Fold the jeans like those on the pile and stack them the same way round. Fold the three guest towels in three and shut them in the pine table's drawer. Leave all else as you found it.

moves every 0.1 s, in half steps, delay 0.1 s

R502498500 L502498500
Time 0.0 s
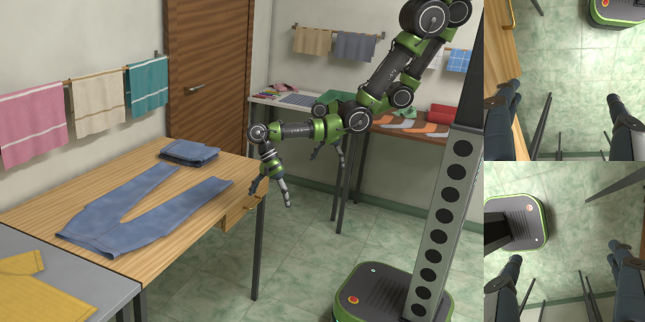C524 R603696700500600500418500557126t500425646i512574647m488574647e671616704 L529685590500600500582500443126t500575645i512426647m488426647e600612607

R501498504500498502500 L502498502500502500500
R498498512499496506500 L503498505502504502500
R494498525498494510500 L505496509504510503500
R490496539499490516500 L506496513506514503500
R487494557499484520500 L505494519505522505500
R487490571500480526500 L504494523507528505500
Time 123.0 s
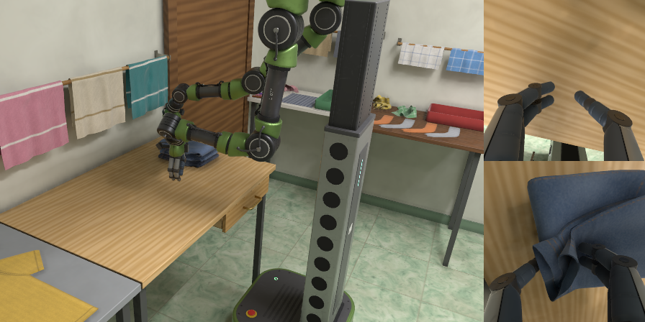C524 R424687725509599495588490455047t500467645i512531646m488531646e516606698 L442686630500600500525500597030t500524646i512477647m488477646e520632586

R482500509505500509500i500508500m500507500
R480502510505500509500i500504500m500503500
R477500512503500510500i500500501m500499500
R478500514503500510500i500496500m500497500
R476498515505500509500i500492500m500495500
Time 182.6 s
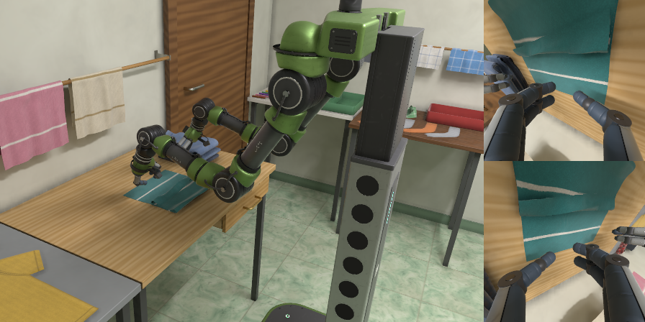C524 R437683662451578461490451414026t500478646i512521647m488522647e542649638 L416685618504578562435549442027t500522645i512479646m488478647e497650547

R486512507523458497500 L487510509483542516500
R486512507524458494500 L485510510482542516500
R486514507524458494500 L485510510482542516500
R483514507526458493500 L485510510480542517500
R483514507526458493500 L485512510480542517500
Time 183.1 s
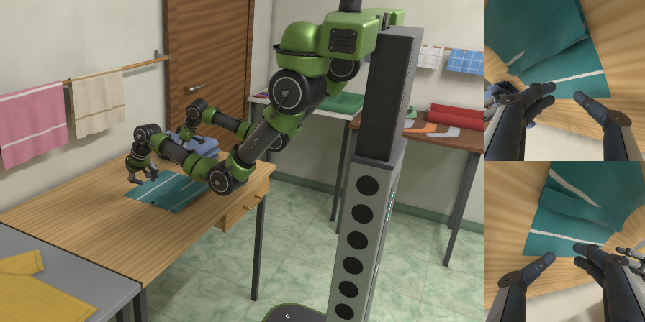C524 R434686664466586462515465408026t500478646i512521647m488522647e537646639 L413688620512586550416535460027t500522645i512479646m488478647e493647551

R484514508526458493500 L483510511480542517500
R482514509526458493500 L482512509480542517500
R482514509526460493500 L481510510480540517500
R481512510526460493500 L481510510478540518500
R481512512528460492500 L479508511478540518500
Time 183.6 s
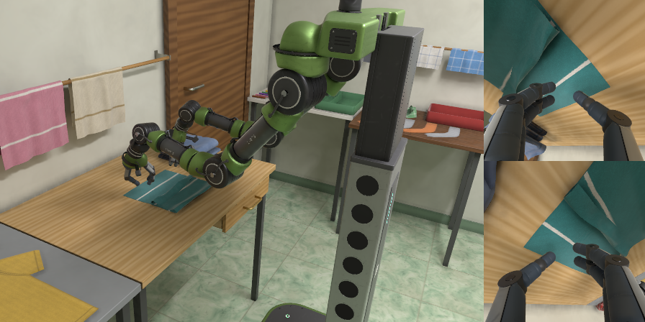C524 R431689666480593470541480411026t500478646i512521647m488522647e532642639 L409691622514593533404520482027t500522645i512479646m488478647e489643556

R481512512528460492500 L479508511478540518500
R481512512528462492500 L479506511478538518500
R481508512528464492500 L481504510478536518500
R481506512525466491500 L480504508479534516500
R483504511523470492500 L480502508481530515500
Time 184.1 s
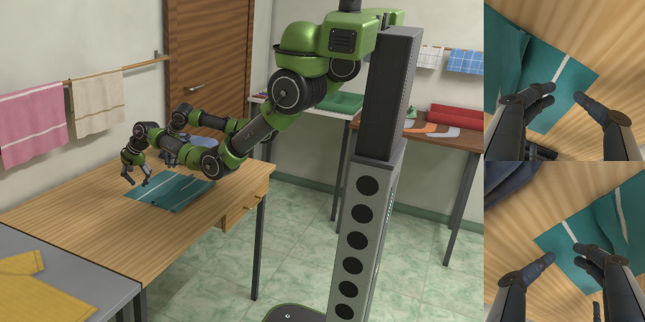C524 R427692669492598484562492422026t500478646i512521647m488522647e526637639 L404693624508598515400507506027t500522645i512479646m488478647e486638561

R485504510520474494500 L481502508484526513500
R487502509518478495500 L485498506486522512500
R490502507514480497500 L489498506487520509500
R492500506512484496500 L491498505490516507500
R494500505510488497500 L492498502492512506500
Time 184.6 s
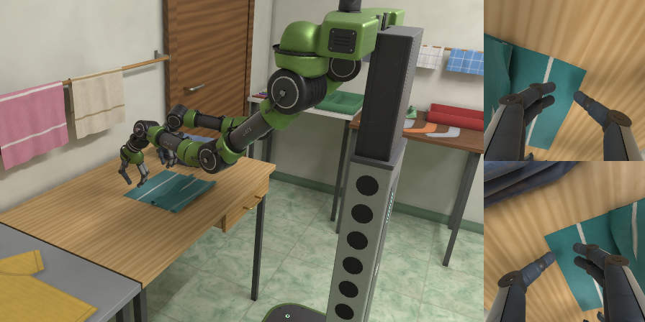C524 R424693671498600496575499433026t500478646i512521647m488522647e522633639 L400693625502600503403502523027t500522645i512479646m488478647e484635564

R495498503508492498500 L494498501494508505500
hold
hold
L502498499
R503498501500498500500
hold
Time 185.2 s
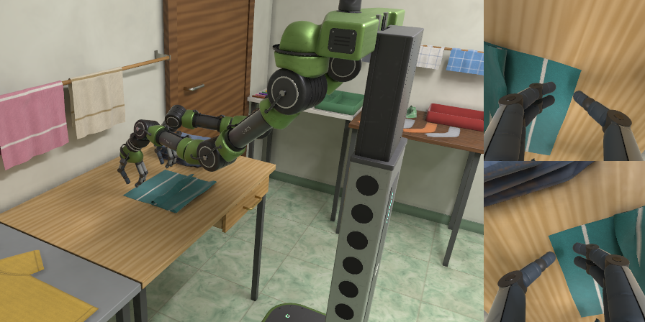C524 R423693672500600500578500437026t500478646i512521647m488522647e521632638 L399693625500600500404500527027t500522645i512479646m488478647e484634566

hold
R504498498
hold
hold
R499506498499500498500 L501506497499500498500
R495516498498500496500 L497516495500500496500
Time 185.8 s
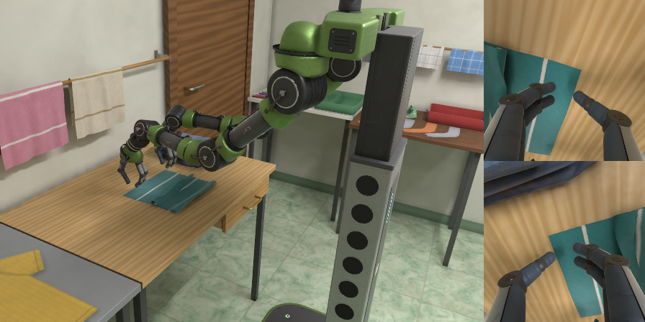C524 R423693672500600500578500437026t500478646i512521647m488522647e521632638 L399693625500600500404500527027t500522645i512479646m488478647e484634566

R492526497497500495500 L493526495499502494500
R489530497497500495500 L490530494499502494500
R491530496495502496500 L490530494499500494500
R491526496496502497500 L492526493499500494500
L495516496
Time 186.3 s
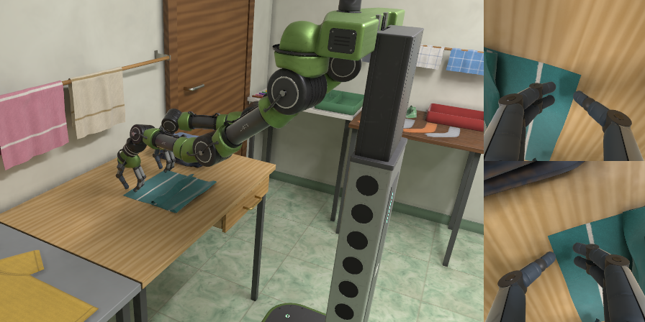C524 R421699672503600498578496437026t500478646i512521647m488522647e516626640 L397699624504600499404504528027t500522645i512479646m488478647e480630567

R501508497499500498500
hold
hold
hold
hold
